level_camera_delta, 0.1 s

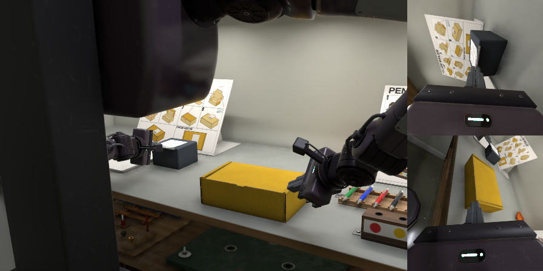R 184 350 881, -39 49 78, 42 -66 62, 0. L -173 378 1363, 38 24 89, -15 97 -20, 0. Base. Camera 1264, -1 25 97, 100 5 0

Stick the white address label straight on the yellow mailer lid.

R508490518485505495500 L496471487499500500500 B500500500
